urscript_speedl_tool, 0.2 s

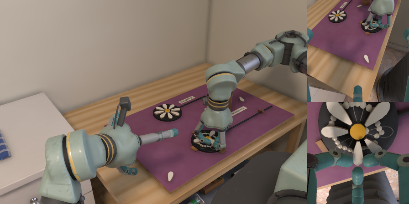R 177 595 700, 0 100 0, 96 0 -29, 14, tips 0 -17 132, 14 9 133, -10 6 130. L -41 415 513, 41 48 77, 89 -39 -24, 142, tips 0 82 147, 71 -41 147, -71 -41 147. Base. Camera 1430, -2 52 85, 100 3 0

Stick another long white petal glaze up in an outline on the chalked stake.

speedl(in_tool([-0.008, 0.007, 0.033, 0.00, 0.00, -0.04]), a=5) # right
rq_move(255) # right
set_thumb([0.000, 0.000, 0.000]) # right
set_index([0.000, 0.000, 0.000]) # right
set_middle([0.000, 0.000, 0.000]) # right
speedl(in_tool([0.000, 0.000, 0.000, 0.00, 0.00, 0.00]), a=5) # left
rq_move(0) # left
set_thumb([0.000, 0.000, 0.000]) # left
set_index([0.000, 0.000, 0.000]) # left
set_middle([0.000, 0.000, 0.000]) # left
set_base([0.000, 0.000, 0.00])
